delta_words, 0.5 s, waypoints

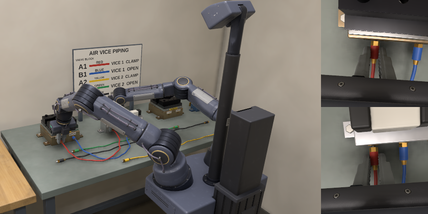R -195 825 1686, -19 94 28, 81 -2 59, 12. L -421 827 1523, -18 95 25, 81 0 59, 12. Base. Camera 861, 3 38 93, 100 -7 0

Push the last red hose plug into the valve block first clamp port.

R left 3 away 3 tipaway 1 tipleft 2 close 12 L right 0 tipaway 1 tipleft 1 close 12 B501500499
